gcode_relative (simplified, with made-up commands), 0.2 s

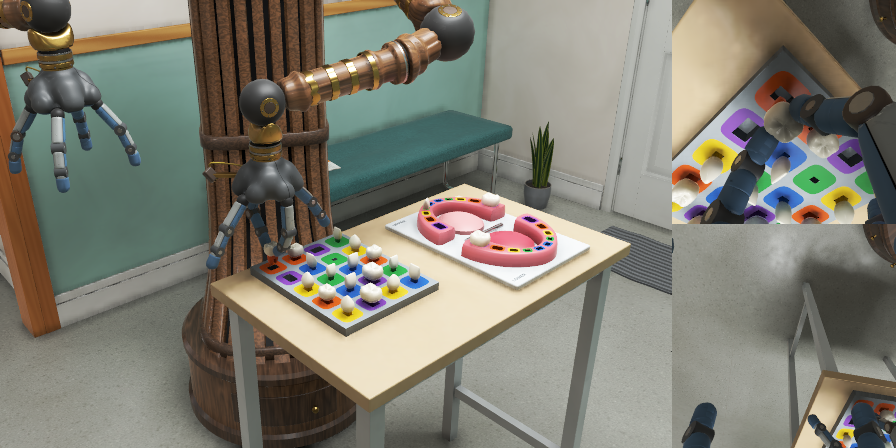R 556 -378 231, 0 0 -100, 0 100 0, 195, tips 0 -110 179, 109 0 179, 0 109 179, -109 0 179. L 645 -17 69, 0 0 -100, -84 -54 0, 20, tips 0 20 179, 133 0 168, 0 -20 179, -132 0 168. Base. Camera 1859 -44 689, -89 11 -43, 13 99 -2

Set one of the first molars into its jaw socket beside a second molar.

T2 G91 G1 X0.0 Y-0.8 Z1.0 A0.0 B0.0 C0.0 S4.7
T2 M100 (index) -4.4 0.0 3.3
T2 M100 (ring) 5.3 0.0 4.0
